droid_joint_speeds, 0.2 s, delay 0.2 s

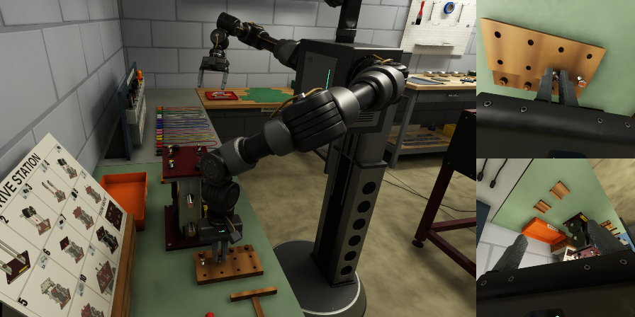R joints 119 70 -99 125 -70 19 95, 455 -333 1122, 25 40 -88, -85 53 0, 100. L joints 88 37 -125 83 -54 3 47, 544 353 800, 0 0 -100, 100 -1 0, 12. Torso joints 764. Camera 667 950 1394, -24 -87 -43, -97 24 4

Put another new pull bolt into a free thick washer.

[0.00, 0.00, 0.00, -0.01, 0.00, 0.00, 0.00, 0.09, 0.42, 0.14, 0.20, 0.53, -0.43, 0.05, 0.53, 1.00, -0.001]
